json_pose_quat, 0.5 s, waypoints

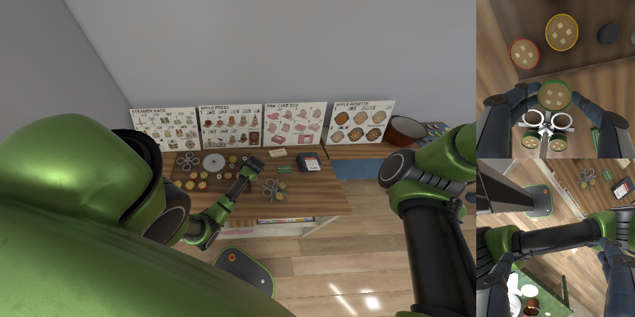R 274 -203 1500, 0 0 -100, 100 0 0, 126, tips 0 -75 146, 12 74 147, -12 74 147. L 541 214 870, -1 1 -100, 97 24 -1, 43, tips 0 30 145, 12 -30 147, -12 -31 146. Base. Head 33 54. Camera 96 40 1706, 49 32 -81, 54 -84 0
{"right": {"position": [0.274, -0.203, 1.500], "rotation": [0.000, -0.707, -0.707, 0.001], "gripper": 0.126, "thumb": [0.000, -0.075, 0.146], "index": [0.012, 0.074, 0.147], "middle": [-0.012, 0.074, 0.147]}, "left": {"position": [0.541, 0.214, 0.870], "rotation": [0.005, -0.615, -0.789, 0.000], "gripper": 0.043, "thumb": [0.000, 0.030, 0.145], "index": [0.012, -0.030, 0.147], "middle": [-0.012, -0.031, 0.146]}, "base": [0.000, 0.000, 0.000], "head": [0.576, 0.942]}

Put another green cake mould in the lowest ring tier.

{"left": {"position": [0.590, 0.122, 0.856], "rotation": [0.002, -0.689, -0.725, 0.001], "gripper": 0.028, "thumb": [0.000, 0.017, 0.141], "index": [0.012, -0.019, 0.144], "middle": [-0.012, -0.019, 0.144]}}
